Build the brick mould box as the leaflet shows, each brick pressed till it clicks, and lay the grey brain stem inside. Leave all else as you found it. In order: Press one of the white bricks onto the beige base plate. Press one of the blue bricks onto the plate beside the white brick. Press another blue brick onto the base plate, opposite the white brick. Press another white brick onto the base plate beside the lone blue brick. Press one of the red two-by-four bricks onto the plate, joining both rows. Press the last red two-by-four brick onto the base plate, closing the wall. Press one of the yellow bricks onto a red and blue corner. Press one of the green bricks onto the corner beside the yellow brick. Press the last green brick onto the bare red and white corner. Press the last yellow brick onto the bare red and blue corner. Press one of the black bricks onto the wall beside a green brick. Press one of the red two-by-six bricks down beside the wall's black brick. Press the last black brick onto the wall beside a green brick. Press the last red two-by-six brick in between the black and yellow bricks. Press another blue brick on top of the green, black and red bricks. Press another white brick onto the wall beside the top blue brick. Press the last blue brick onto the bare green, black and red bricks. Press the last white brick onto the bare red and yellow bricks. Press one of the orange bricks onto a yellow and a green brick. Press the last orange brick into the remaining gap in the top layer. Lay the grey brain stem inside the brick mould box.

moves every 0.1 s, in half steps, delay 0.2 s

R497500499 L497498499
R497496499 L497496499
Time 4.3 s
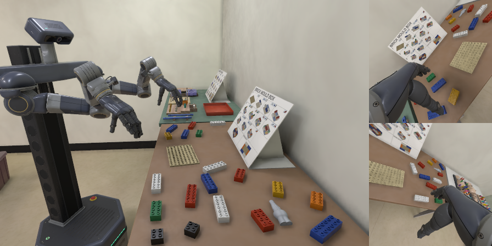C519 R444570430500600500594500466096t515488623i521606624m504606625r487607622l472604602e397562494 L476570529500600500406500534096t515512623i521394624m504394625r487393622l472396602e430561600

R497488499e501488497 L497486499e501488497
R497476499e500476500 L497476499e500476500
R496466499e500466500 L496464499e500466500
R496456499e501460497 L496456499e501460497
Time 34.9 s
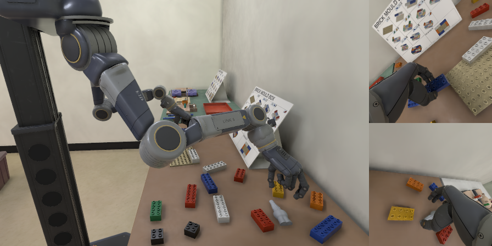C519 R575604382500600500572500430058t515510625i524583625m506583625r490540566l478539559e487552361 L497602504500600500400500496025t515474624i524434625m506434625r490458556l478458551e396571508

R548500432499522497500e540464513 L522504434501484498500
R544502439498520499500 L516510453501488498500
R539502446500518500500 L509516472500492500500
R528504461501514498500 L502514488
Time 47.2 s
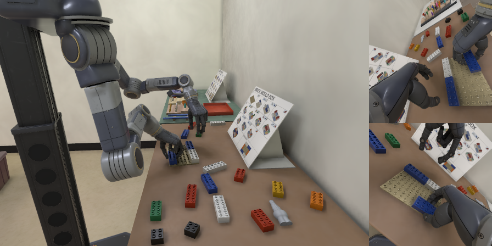C519 R482612460501600503598498518025t517527624i524568625m507567625r490543556l478542551e456571375 L510591488500600500453500588058t515490625i524416625m506417625r490459566l478460559e428548537

R498500499t500509498i499496499m499495499
R499498497t500499500i500501500m500501500
R499496497t500498500i500502500m500502500
R499488497t500497500i500503500m500503500
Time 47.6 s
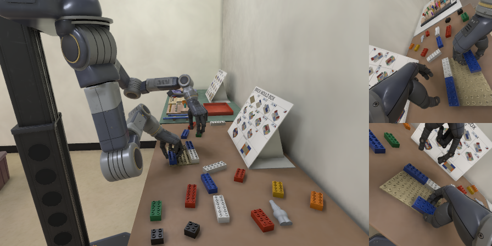C519 R482611460501600503598498518028t517526625i524569625m506568626r490543556l478542551e456571375 L510592488500600500453500588058t515490625i524416625m506417625r490459566l478460559e428549537

R498478499t500497500i500504500m500504500
R498470499t499494500i500505500m500505500r500498504l500498504
R504470499t499496500i500502500m500503500r500499504l500499503
R526478504497504501500r500498507l501498506
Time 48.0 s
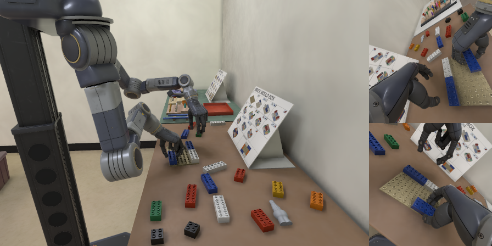C519 R482607460501600503598498518036t516522625i524573625m507573626r490543556l478541551e455572376 L510591488500600500453500588058t515490625i524416625m506417625r490459566l478460559e428548537

R544490506495508503500l501500503
R535506503t499500500r500500504l500500503
R515516499496502499500r500500502l500500502
R507518498r500500502
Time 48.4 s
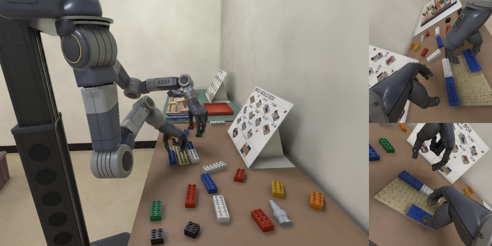C519 R488605461499600501599501514040t516520625i524574625m507574626r490541563l478540557e440574384 L510591488500600500453500588058t515490625i524416625m506417625r490459566l478460559e428548537

R501520498
R501520498r500500502l501500501
R499524497
R498532499e513500492
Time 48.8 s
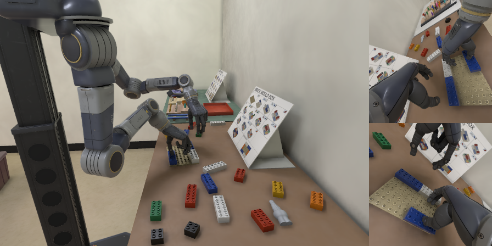C519 R490608461501600500599499514040t515519624i524574625m507574626r490541565l478540558e442574383 L510591488500600500453500588058t515490625i524416625m506417625r490459566l478460559e428548537

R500536500l500499501
R500534500498502499500
R501536498t501500501
hold
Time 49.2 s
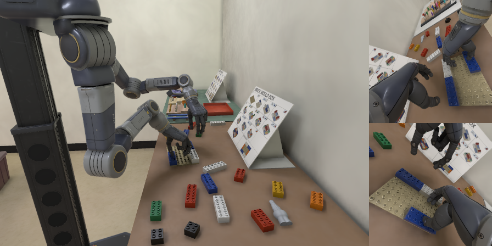C519 R489609461499600501599501514039t514520623i524574625m507574626r490541566l478539560e442574382 L509591488500600500453500588058t515490625i524416625m506417625r490459566l478460559e428548537

Rt501499502
R502526501
R502514501
R501500503t500498502
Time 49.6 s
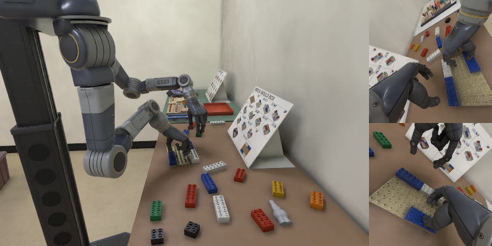C519 R489609461498600501599502514039t515521623i524574625m507574626r490541566l478539560e442574383 L510591488500600500453500588058t515490625i524416625m506417625r490459566l478460559e428548537

R499488502
R499486502
R498490499
Rt500501499
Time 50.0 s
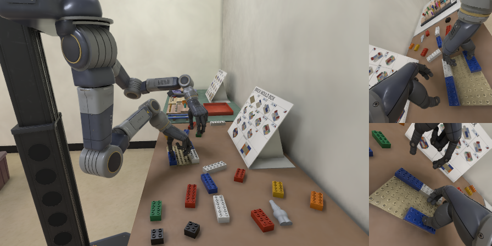C519 R490607461499600500599501514040t515519625i524574625m507574626r490541566l478539560e436574386 L510592488500600500453500588058t515490625i524416625m506417625r490459566l478460559e428549537

hold
Rt500499499i499502500m500502500
R501492496t500491500i499509500m500509500
R503486491
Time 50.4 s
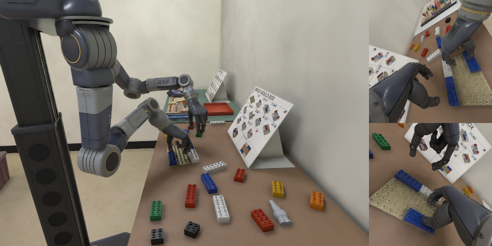C519 R490607461500600500599500514040t515519625i524574625m507574626r490541566l478539560e436574385 L510591488500600500453500588058t515490625i524416625m506417625r490459566l478460559e428548537

R514486475502498501500i500507500e589494454
R523490461e622486431
R530496449500498500500
R538498435
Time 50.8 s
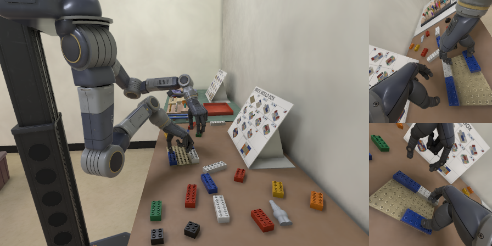C519 R492604458501600500599499515057t515511625i523583625m507583626r490541566l478539560e451572377 L510591488500600500453500588058t515490625i524416625m506417625r490459566l478460559e428548537

R551498416500498500500
R556498407499496502500 L498500493
R559500404499496502500 L503502486
R559500404500496500500 L508506475
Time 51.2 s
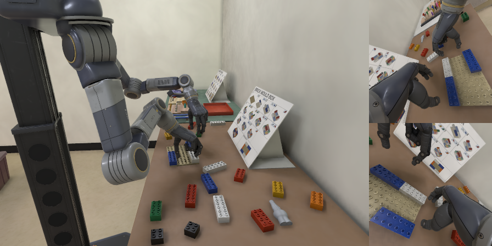C519 R504604440500600501599500516058t515511625i523583625m507583626r490541566l478539560e464563358 L510591488500600500453500588058t515490625i524416625m506417625r490459566l478460559e428549537

R559500406498496499500 L512510464
R558500408 L515514448
R560498408500498500500 L521514435
R561498406500496500500 L523516430
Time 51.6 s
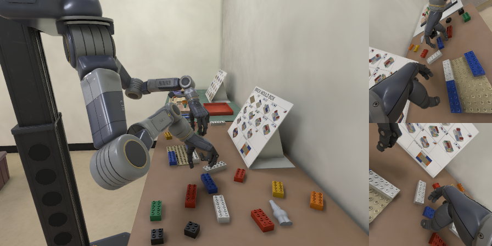C519 R517604419500600500598500519058t515511625i523583625m507583626r490541566l478539560e465550339 L513594480499600500453499588058t515490625i524416625m506417625r490459566l478460559e433549534

R561498406500496500500 L524518428e544494470
R557500409500496500500 L524518428e544492468
R556500413 L526516428e544494464
R553500416501498498500 L525516430499500497500e542496457
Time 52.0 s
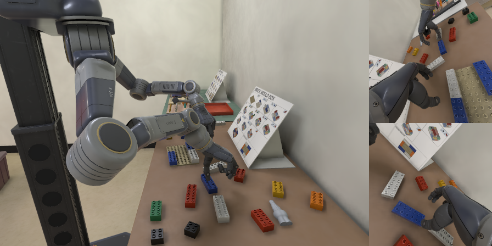C519 R530604399499600500598501522058t515511625i523583625m507583626r490541566l478539560e463537328 L519598464499600501453499588058t515490625i524416625m506417625r490459566l478460559e443548527

R549498421501496498500 L523518430e540494454
R545500427e510452482 L523518432
R543502432500498500500e516462490 L521516437
R539500439e521460494 L516516453
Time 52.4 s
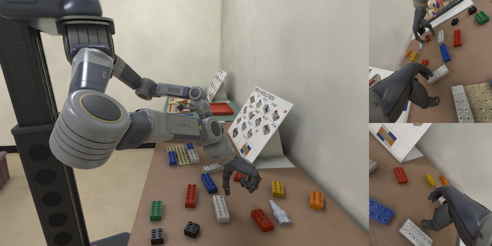C519 R541604383500600500597500524058t515511625i523583625m507583626r490541566l478539560e464525322 L524601450499600500453499588058t515490625i524416625m506417625r490459566l478460559e452547517

R532500449498498499500 L508514469
R520502465 L503510484
R510502482 L499508496
R503500492
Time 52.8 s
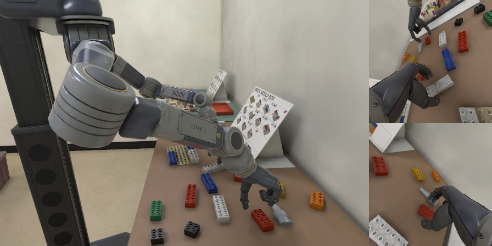C519 R549605370500600500597500525058t515511625i523583625m507583626r490541566l478539560e468517321 L527605440500600500453500588058t515490625i524416625m506417625r490459566l478460559e456546510

L497500501
hold
hold
hold
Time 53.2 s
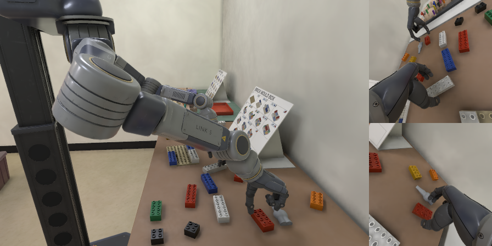C519 R550605369500600500597500525058t515511625i523583625m507583626r490541566l478539560e469516321 L528606440500600500453500588058t515490625i524416625m506417625r490459566l478460559e456546510

hold
R496498505 L495498503
hold
R495498503 L497498503
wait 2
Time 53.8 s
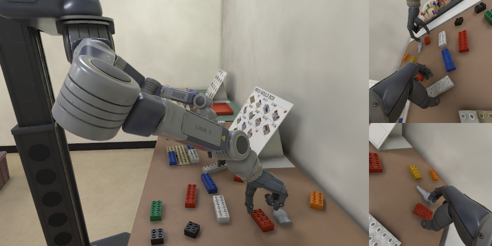C519 R550605369500600500597500525058t515511625i523583625m507583626r490541566l478539560e468517321 L527606440500600500453500588058t515490625i524416625m506417625r490459566l478460559e455546510

L496510499t500497500i500502500m500502500
L495520496t500493500i500505500m500505500
L493526496t500494500
L494526498t500495500i500505500m500505500
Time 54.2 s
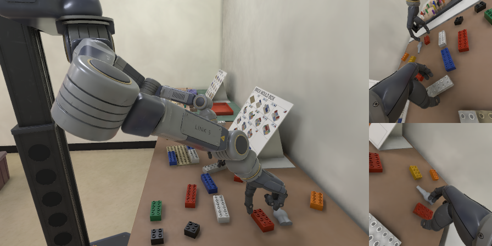C519 R550605369500600500597500525058t515511625i523583625m507583626r490541566l478539560e468517321 L527608440500600500453500588053t515487625i524418625m506419625r490459566l478460559e455547509

L496520501t500496500i500505500m500505500
L497512501i500505500m500505500
L497506501t500496500i500505500m500505500
Lt500496500i500505500m500505500
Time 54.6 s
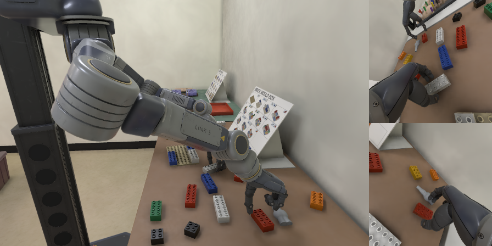C519 R550605369500600500597500525058t515511625i523583625m507583626r490541566l478539560e468517321 L527613440500600500453500588040t515481625i524425625m506426625r490459566l478460559e454548508

Lt500496500i500505500m500505500
Lt500495500i500505500m500505500
Lt500495500i500505500m500505500
Lt500495500i500505500m500505500
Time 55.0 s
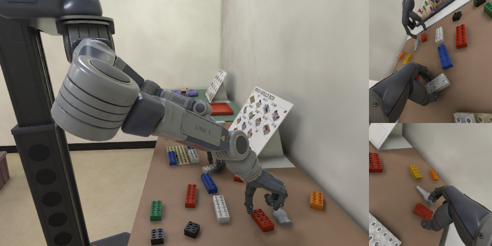C519 R550605369500600500597500525058t515511625i523583625m507583626r490541566l478539560e468517321 L527613440500600500453500588031t515477625i524431625m506431625r490459566l478460559e454549508

Lt500498500i499501500m500501500
Lt501485496i499506498m500506497r500500498l501500499
L497498501t502472490i498512496m500512494r500500497l501500497
L497490501t504464485i498517494m500517492
L496476501t503466486r500500497
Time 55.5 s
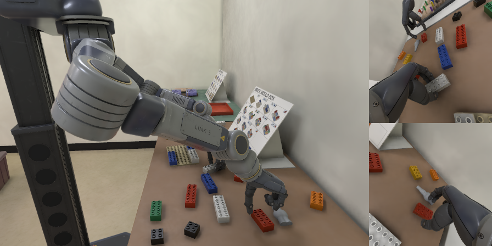C519 R550605369500600500597500525058t515511625i523583625m507583626r490541566l478539560e468517321 L527613440500600500453500588027t515475625i524433625m506433625r490459566l479460559e454549508

L492456506500496500500t503466486i498518494m499518493r500500497l500500498
L484444516500490500500l501500498
L467456531500478500500r500500497l501499498e471504549
L452476543500468500500l500499498
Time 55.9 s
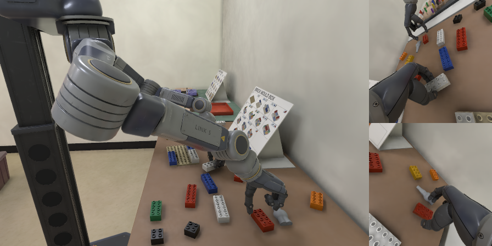C519 R550605369500600500597500525058t515511625i523583625m507583626r490541566l478539560e468517321 L525605441500600500450500586025t515473624i524433625m507433625r490460561l479460555e453548512

L444490549500462500500
L444498549500462500500m499518492r500499497l500500498
L446500548500462500500
L446500548501462503500t504466486l500499498
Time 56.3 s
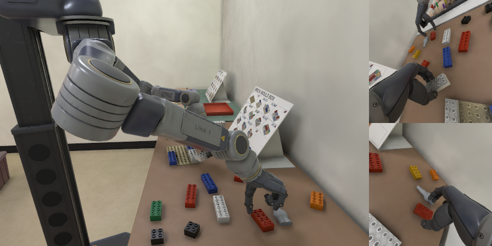C519 R550605369500600500597500525058t515511625i523583625m507583626r490541566l478539560e468517321 L516602450501600500431500573025t515473624i524433625m506433625r490460559l479459553e438554522

L446500549501462503500
L446500549500462500500r500499499e411538488
L444500549500462500500e410534479
L443502551501462503500e409530468
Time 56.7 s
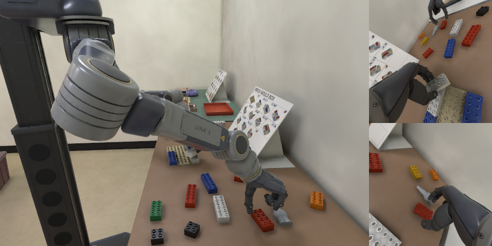C519 R550605369500600500597500525058t515511625i523583625m507583626r490541566l478539560e468517321 L503602462501600500411501546025t515473624i524433625m506433625r490459557l478458551e419564521

L443502551501462503500r499499499e415522470
L446502549502462501500e426506488
L446502549502462501500
L443502551501462503500
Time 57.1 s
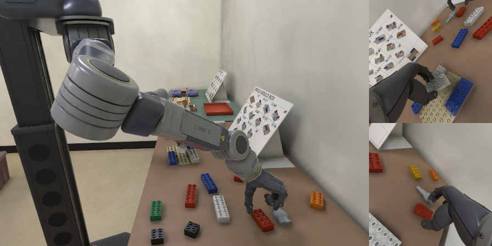C519 R550605369500600500597500525058t515511625i523583625m507583626r490541566l478539560e469517321 L492601472501600500402501518025t515473624i524433625m506433625r490457556l478458551e400568516

L443506551501462503500
L447510546499464502500
L463516530499476502500
L482520515499490502500
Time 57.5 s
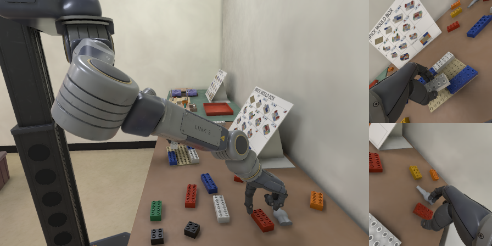C519 R550605369500600500597500525058t515511625i523583625m507583626r490541566l478539560e469517321 L482602482501600500400501493025t515473624i524433625m506433625r490457556l478458551e388563523

L494514504
hold
hold
hold
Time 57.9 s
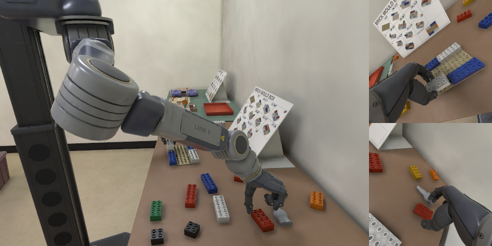C519 R550605369500600500597500525058t515511625i523583625m507583626r490541566l478539560e469517321 L479605484500600500401500485025t515473624i524433625m506433625r490457556l478458551e387562525

R497498501 L497510501501498498500
L499518502e503496509
L499522502e508494515
L500518500e508494513
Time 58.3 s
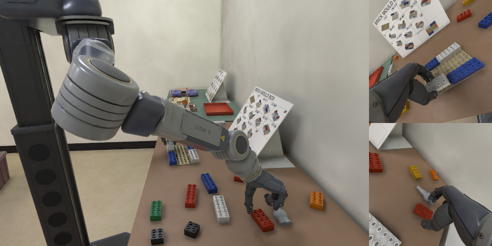C519 R550605369500600500597500525058t515511625i523583625m507583626r490541566l478539560e469517321 L479607484500600500401500485025t515473624i524433625m506433625r490457556l478458551e387561525

L499512497e506498506
L497506497
L497508497
L498508499
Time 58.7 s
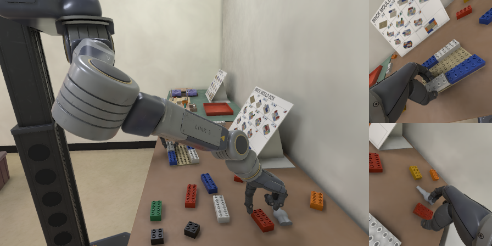C519 R550605369500600500597500525058t515511625i523583625m507583626r490541566l478539560e469517321 L479610484500600500401500485025t515473624i524433625m506433625r490457556l478458551e388561527

L497506501
hold
hold
L497502501t502482495i498509498m499509497
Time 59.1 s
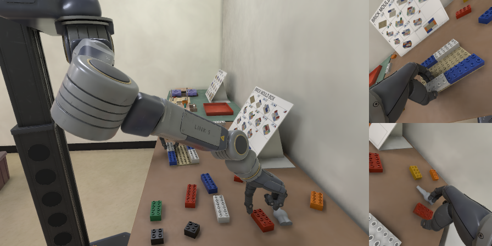C519 R550605369500600500597500525058t515511625i523583625m507583626r490541566l478539560e469517321 L479611484501600500401501484025t515473624i524433625m506433625r490457556l478458551e388561527

L497498501t500499500i500500501m500500501
Lt500501500i500498500m500499500
L497496501t500502500i500497500m500497500
L497488501t500503499i500496499m500496499
L497478501t500506500i500494500m500494500r500501502l500501501
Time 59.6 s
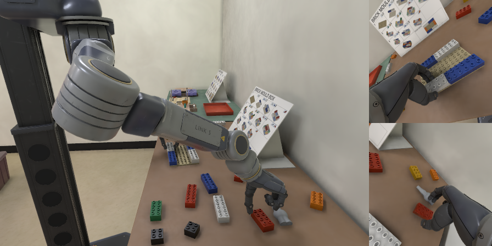C519 R550605369500600500597500525058t515511625i523583625m507583626r490541566l478539560e469517321 L479610484500600500401500485030t515476625i524431626m506431626r490457556l478458551e388561527

L497472501t500505500i500497500m500496500r501503503l500500503
L504472501t500503500m500498500r500502506l500501503
L524480504l501503504
L540492505t500499500r500500503l501502505
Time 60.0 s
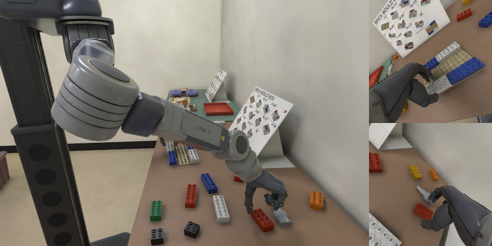C519 R550605369500600500597500525058t515511625i523583625m507583626r490541566l478539560e469517321 L479605484501600500401501485040t515481624i524426625m506426625r490460559l478459554e389561527

L532504504r500500502l500500503
L516512503r500500502l500499503
L504516501500500500500r500500502l500500502
L497520501r500500502
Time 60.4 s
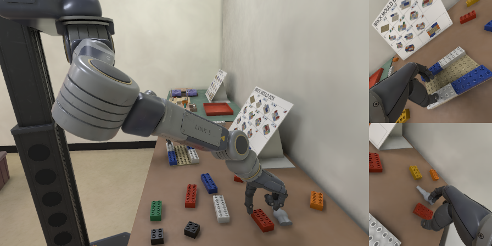C519 R550605369500600500597500525058t515511625i523583625m507583626r490541566l478539560e469517321 L486606485500600500401500485039t515480624i524427625m506426625r490460563l478460558e393564522

L497520501r500500502
L497522501
L497530501l501500500
L499536504
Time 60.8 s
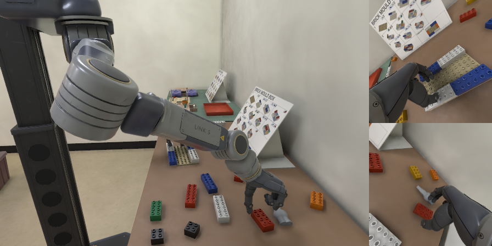C519 R549605369500600500597500525058t515511625i523583625m507583626r490541566l478539560e469517321 L486608485500600500401500485039t514480624i524427625m506426625r490460566l478461559e393564522

L498534506
L496536505503500499500
L498536506t503500502
L498534506
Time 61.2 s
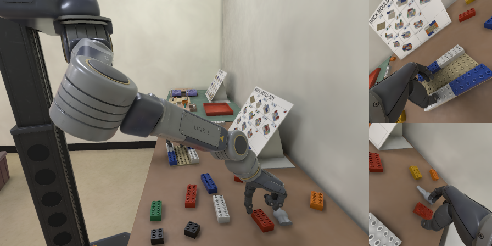C519 R549605369500600500597500525058t515511625i523583625m507583626r490541566l478539560e469517322 L486609484499600499401499485038t513480623i524427625m506426625r490460566l479461559e393564522

L498526506t504500503e491500497
L500514506t505501502
L500500506
L499488504t504502501
L497486501
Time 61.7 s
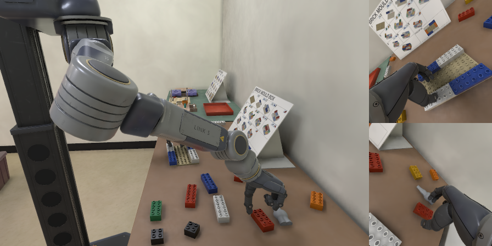C519 R550606369500600500597500525058t515511625i523583625m507583626r490541566l478539560e469517322 L486608485498600500401498485038t515480625i524427625m506426625r490460566l479461559e393565521

L497490501t500501500
Lt498499499
hold
Lt498502499i499497500m500497500
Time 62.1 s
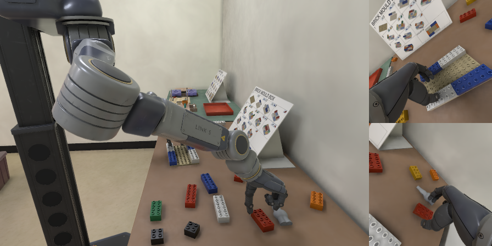C519 R550605369500600500597500525058t515511625i523583625m507583626r490541566l478539560e469517321 L486606485500600500401500485039t517481625i524427625m506426625r490460566l479461559e393565522

L501494498t499510500i499490500m500491500
L507486492500502500500m500491500
L531486470500510500500i500493500
L554488452500514500500
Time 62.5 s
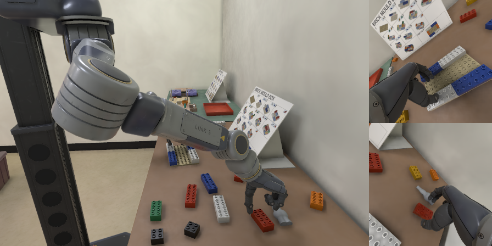C519 R550605369500600500597500525058t515511625i523583625m507583626r490541566l478539560e469517321 L487605484500600500401500485053t515487625i523419625m506419625r490460566l479461559e394565520

L555494449500514500500
L545500454500512500500
L539502458501512498500e553500499
L544502458501514498500e577484536
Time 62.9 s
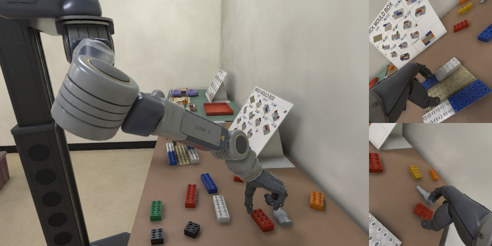C519 R550605369500600500597500525058t515511625i523583625m507583626r490541566l478539560e469517321 L497604475499600500400499495058t515490625i523417625m506417625r490460566l479461559e403571506

L561498449499516497500e601472540
L573498433499518497500e616464526
L577498426499520497500e618456507
L578498425499520497500
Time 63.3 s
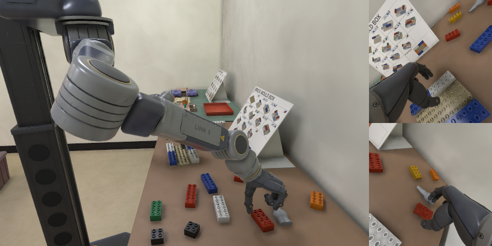C519 R550605369500600500597500525058t515511625i523583625m507583626r490541566l478539560e469517321 L511604462499600501400499508058t515490625i523417625m506417625r490460566l479461559e424566513

L575498426498520499500
L573498427498520499500
L571498433499520497500
L567500438501518498500
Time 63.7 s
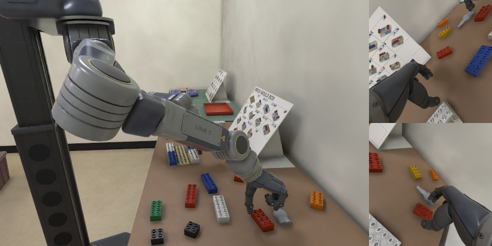C519 R550605369500600500597500525058t515511625i523583625m507583626r490541566l478539560e468517321 L528604446499600500403499523058t515490625i523416625m506417625r490460566l479461559e447556507

L563500443501516498500
L557500447499516497500
L549502455499514497500
L539504465499510497500
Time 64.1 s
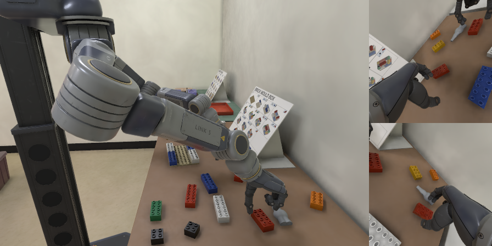C519 R550605369500600500597500525058t515511625i523583625m507583626r490541566l478539560e468517321 L541604433499600501406499534058t515490625i523416625m506417625r490460566l479461559e461546495

L526504479501506498500
L513504492501504498500
hold
hold
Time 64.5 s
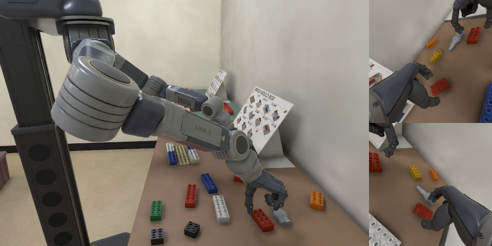C519 R550605369500600500597500525058t515511625i523583625m507583626r490541566l478539560e468517321 L549605426500600500408500540058t515490625i523416625m506417625r490460566l479461559e465540485

L497498501
hold
hold
L494510498t500493500i500505500m500505500
